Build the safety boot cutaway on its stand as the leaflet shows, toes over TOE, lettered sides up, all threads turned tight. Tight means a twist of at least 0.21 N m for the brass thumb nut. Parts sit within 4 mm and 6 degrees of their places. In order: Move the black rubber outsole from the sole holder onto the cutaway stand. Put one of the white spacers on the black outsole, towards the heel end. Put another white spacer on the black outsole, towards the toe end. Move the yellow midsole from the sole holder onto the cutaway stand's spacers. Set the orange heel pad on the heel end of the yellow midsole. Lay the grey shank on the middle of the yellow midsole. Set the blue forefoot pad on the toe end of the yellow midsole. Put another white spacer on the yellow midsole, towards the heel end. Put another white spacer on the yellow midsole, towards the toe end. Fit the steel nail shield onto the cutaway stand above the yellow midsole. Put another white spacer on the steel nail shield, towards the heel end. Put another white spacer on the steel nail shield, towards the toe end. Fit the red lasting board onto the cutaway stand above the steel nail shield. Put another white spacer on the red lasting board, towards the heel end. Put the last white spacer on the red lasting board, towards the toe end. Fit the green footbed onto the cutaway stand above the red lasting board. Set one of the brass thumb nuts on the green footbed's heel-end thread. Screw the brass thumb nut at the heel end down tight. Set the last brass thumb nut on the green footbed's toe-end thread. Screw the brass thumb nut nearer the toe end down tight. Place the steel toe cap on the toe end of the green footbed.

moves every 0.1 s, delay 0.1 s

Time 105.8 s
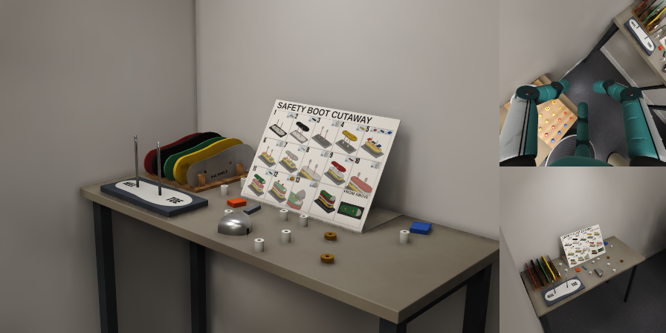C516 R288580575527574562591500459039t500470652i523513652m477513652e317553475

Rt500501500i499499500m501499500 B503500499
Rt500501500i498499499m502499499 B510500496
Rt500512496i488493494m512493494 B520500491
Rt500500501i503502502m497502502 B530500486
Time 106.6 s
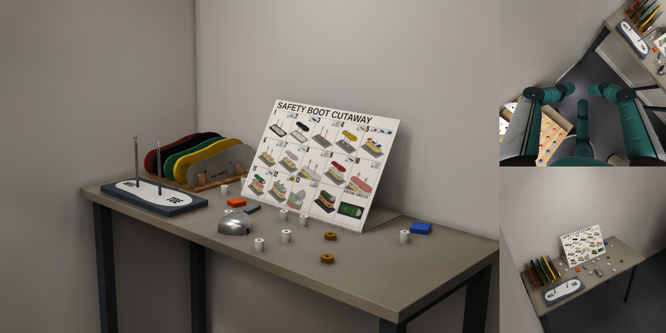C516 R304581595531574560589500454027t500476652i518510651m482510651e326553491

B566498470
B570498468
R502501501 B573498468
B574498468
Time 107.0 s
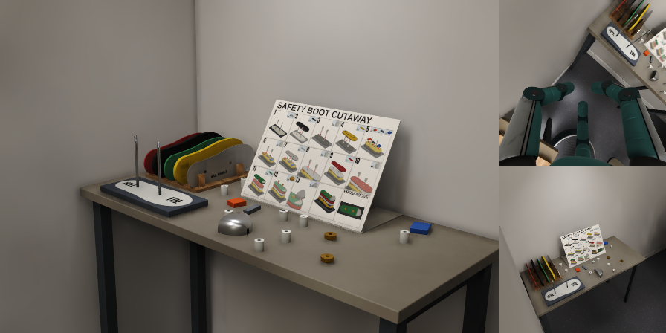C516 R330580622536574557585500447032t500475652i521512652m479512652e343553516

B574498467
B572497467
B570498469
B567498471
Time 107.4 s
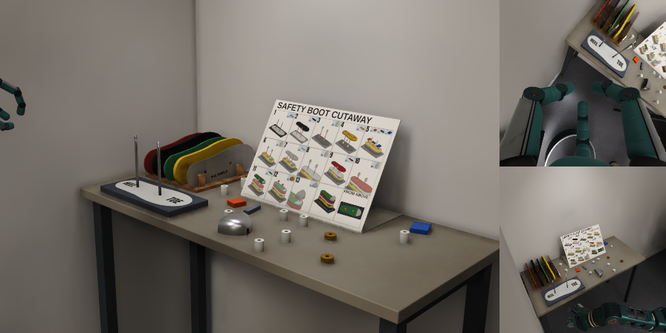C516 R363581649541574553579500439032t500475652i521512652m479512652e364553542

B562498474
B555498475
B547499480
B539499484
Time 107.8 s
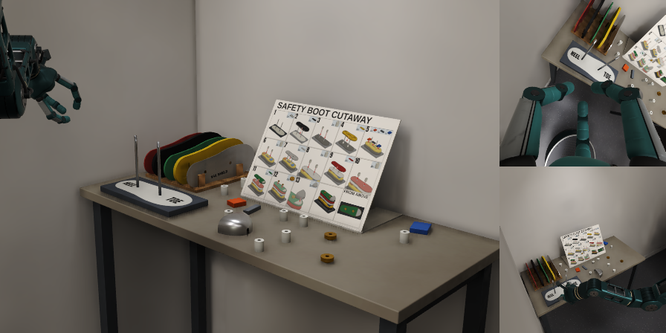C516 R390581669545574550574500433032t500475652i521512652m479512652e384553563

R497498497 B531499487
R497498498 B522499491
B512499496
B506500499
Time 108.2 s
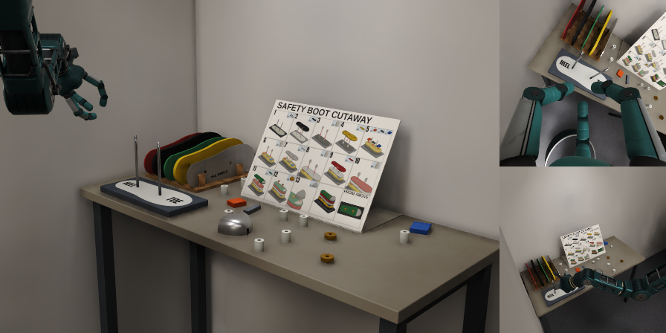C516 R403581678546574548572500431032t500475652i521512652m479512652e395553573

B510500499
B521499499
B534499499
B545500502
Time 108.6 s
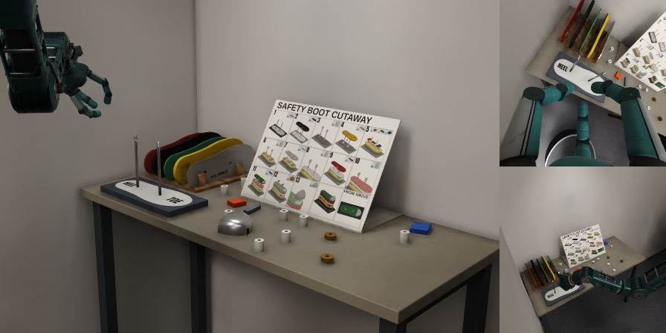C516 R406579680547573549571500430032t500475652i521512652m479512652e399553577

B554500504
B561500502
B566500500
B569500500
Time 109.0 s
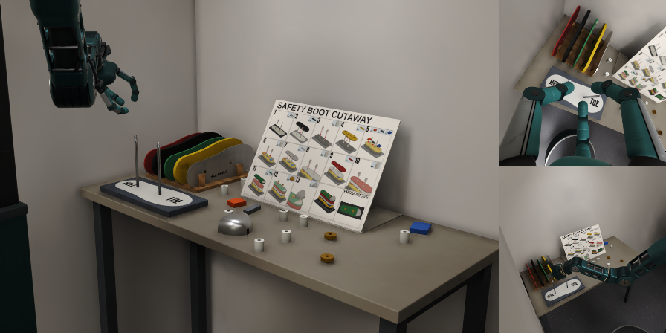C516 R420581697547574548572500430032t500475652i521512652m479512652e412553592

B570500500
B569500500
B566500500
B560500500
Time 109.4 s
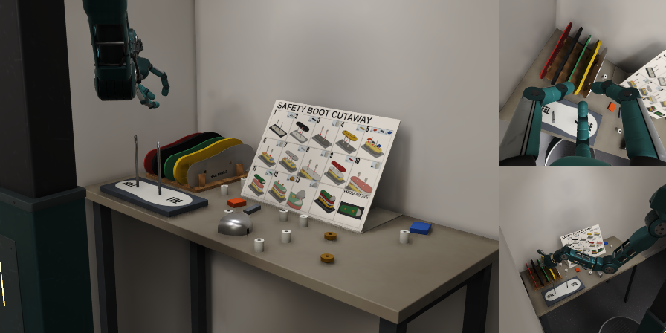C516 R440581721547574548572500430032t500475652i521512652m479512652e431553614

B553500500
B543500500
B533500500
B521500500
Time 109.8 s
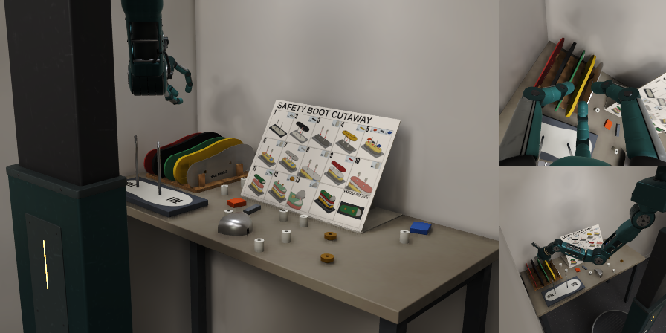C516 R453581735547574548572500430032t500475652i521512652m479512652e445553631

B510500500
hold
hold
hold
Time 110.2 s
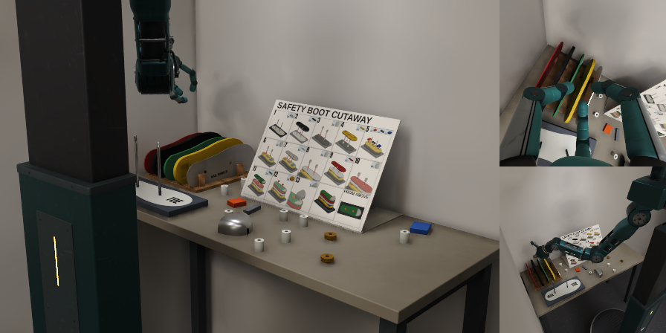C516 R456581740547574548572500430032t500475652i521512652m479512652e449553635

hold
hold
hold
hold
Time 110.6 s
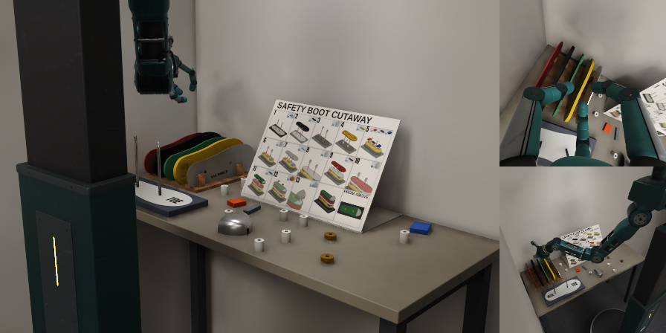C516 R456581739547574548572500430032t500475652i521512652m479512652e449553635

hold
hold
R498500508501500500500
R496500518
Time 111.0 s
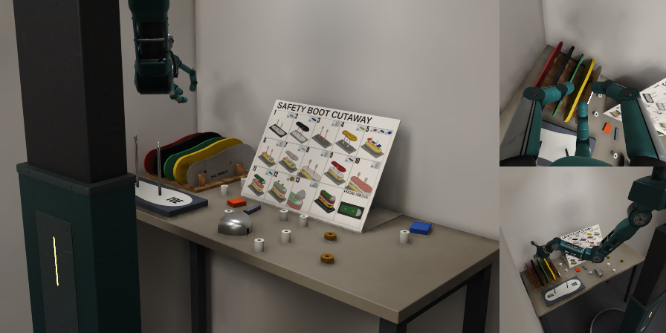C516 R456580739547574548572500430032t500475652i521512652m479512652e449553635

R493499528
R492498532
R492497529
R494497521499499500500
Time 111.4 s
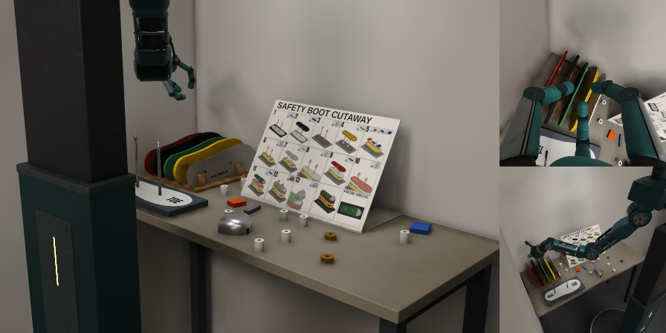C516 R454580750547574549571500430032t500475652i521512652m479512652e447547643

R497498510
hold
hold
hold
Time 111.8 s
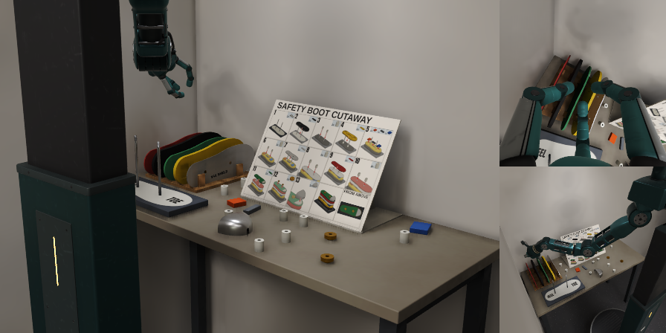C516 R452579754547574548572500431032t500475652i521512652m479512652e446541649

hold
R500503500e500504500
R500509500e500510500
R500517500e500517500
